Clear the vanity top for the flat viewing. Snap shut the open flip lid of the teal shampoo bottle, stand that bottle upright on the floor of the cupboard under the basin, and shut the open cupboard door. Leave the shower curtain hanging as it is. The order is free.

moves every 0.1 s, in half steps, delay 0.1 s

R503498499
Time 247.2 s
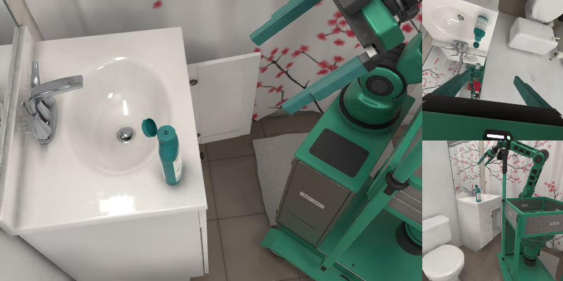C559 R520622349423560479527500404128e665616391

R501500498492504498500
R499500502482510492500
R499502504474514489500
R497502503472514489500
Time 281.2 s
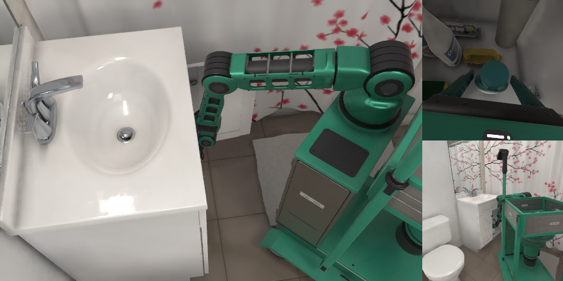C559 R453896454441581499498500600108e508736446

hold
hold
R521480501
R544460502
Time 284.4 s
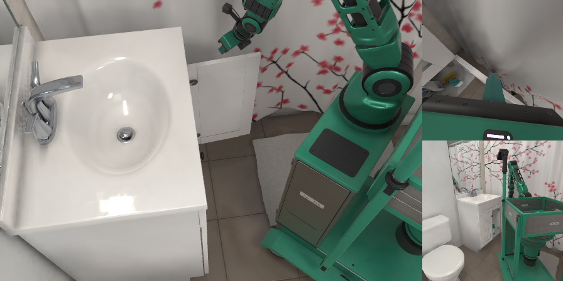C559 R509779512468587538577500564000e556621449

R502550547502508501500
R500560519
R501562503
R502552501
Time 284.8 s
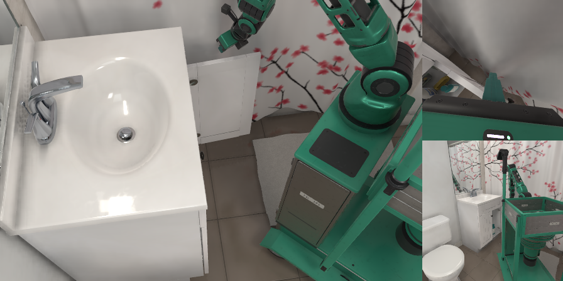C559 R509791518469587540579500561000e546631456

R503530499
R501508498500500500500
hold
hold
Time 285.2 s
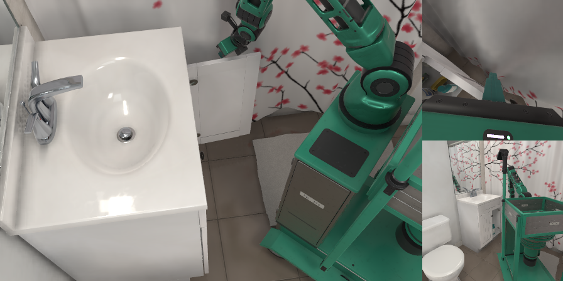C559 R508795518469587539579500561000e542635457

R509496473500494500500
R516498444502488501500
R519498422502482501500
R524504394498476499500
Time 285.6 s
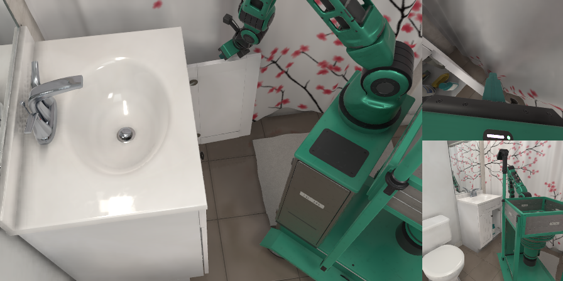C559 R510794511466586539575500567000e543633455

R519504384498472499500
R506502392500472500500
R489498400500472500500
R480498405500472500500
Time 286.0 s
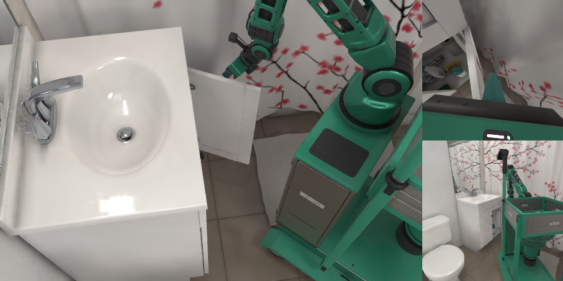C559 R511795488460586530560500580000e543631448

R470498410500472500500e478514470
R463498414499470502500
R459498426501472503500
R458498436503474505500
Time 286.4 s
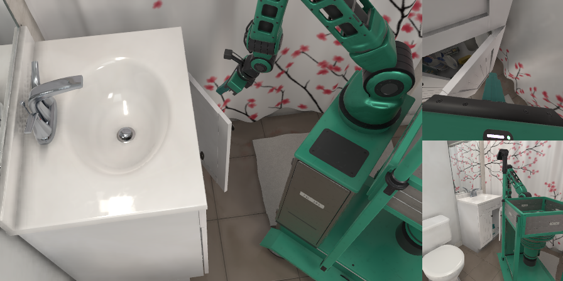C559 R505795473454586523544500590000e542631442

R460498447503476505500
R465498459501480504500
R460498462501482504500
R459498465501484504500
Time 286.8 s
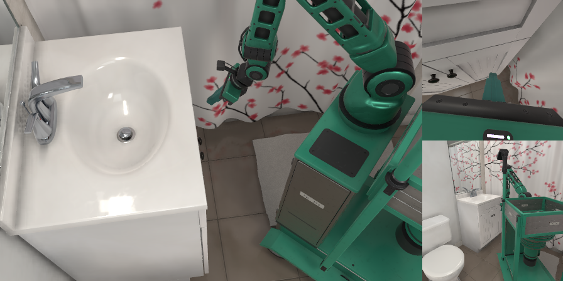C559 R495795462448584515528500596000e540632439

R462498469501484504500
R468498475499486504500
R482496486499492502500
R494496494
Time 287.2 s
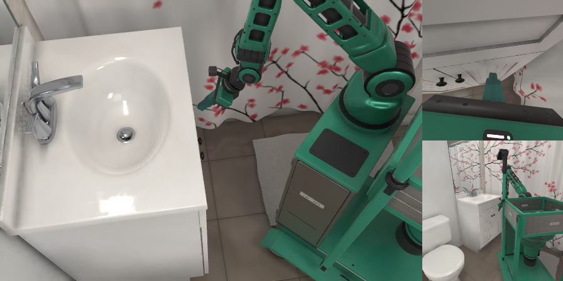C559 R488795457445583510519500598000e539633439

hold
hold
R515478505499500496540
R528456511499500491540
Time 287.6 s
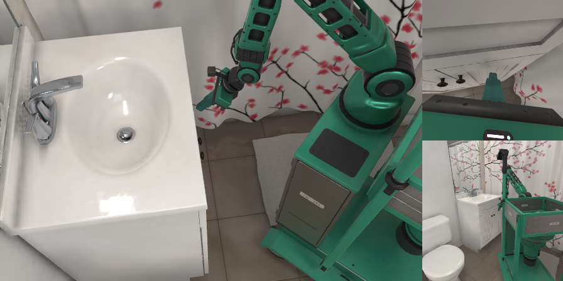C559 R488794457446583510519500598000e540633439

R540434519497500489540
R547424524497500491540
R549416524496500492540
R548420522498500493540
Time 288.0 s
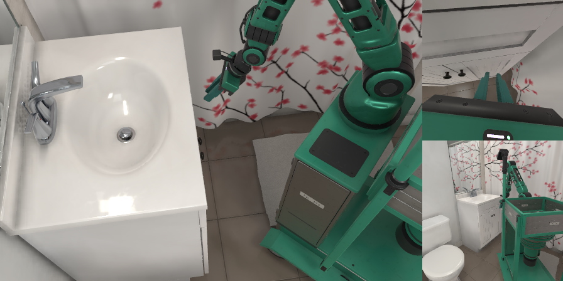C559 R497780461451587509519501598035e555620441

R539432517497500495540
R530450512499500497540
R515474507500500500540
R506488502500500500527
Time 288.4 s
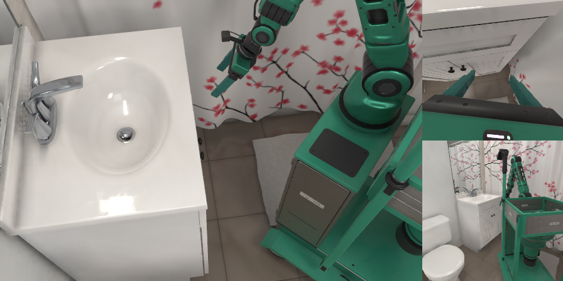C559 R504768465453588508518501598121e575609440

hold
hold
hold
hold
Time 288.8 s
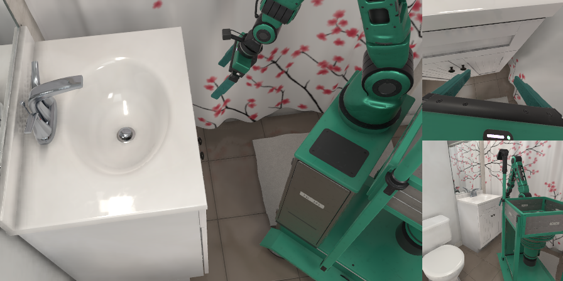C559 R504768465453588507519501598128e575609440

hold
hold
hold
hold
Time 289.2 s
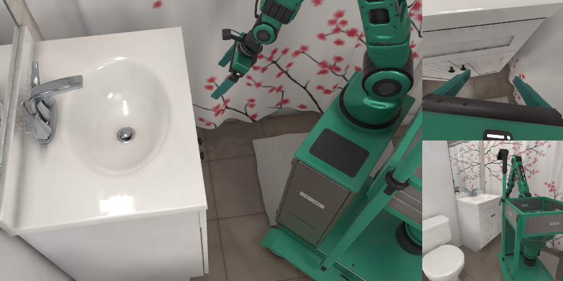C559 R504768465453588507519501598128e575609440

done
